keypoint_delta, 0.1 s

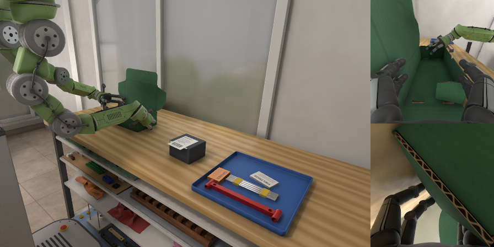R -186 467 1246, 14 51 85, -64 -61 47, 20, tips 18 -20 144, 18 15 141, -18 25 146, -18 -2 146. L -418 411 1397, 80 8 -59, -59 -3 -80, 108, tips 19 62 147, 18 -62 147, -18 -62 147, -18 66 146. Base. Camera 508, 1 36 93, 100 -3 0

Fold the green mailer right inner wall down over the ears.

R500509496484481516503498499t501510497i500496500m500479491r500524484 L499506495501504504497496496t500500500i500500500m500495499r500493502 B500500500
